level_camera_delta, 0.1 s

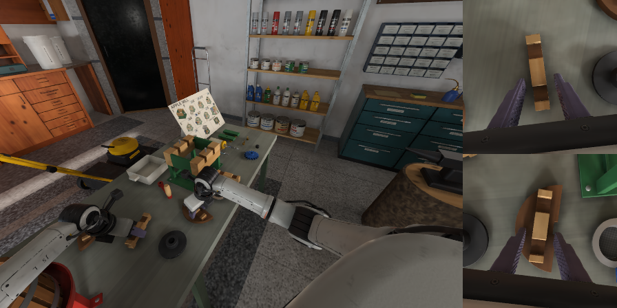R -140 616 433, -26 94 22, 65 0 76, 50. L -359 617 338, 4 93 36, 99 0 -14, 51. Base. Head -34 37. Camera 648, 0 60 80, 100 0 0

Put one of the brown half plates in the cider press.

R500500500500500500460 L500500500500500499460
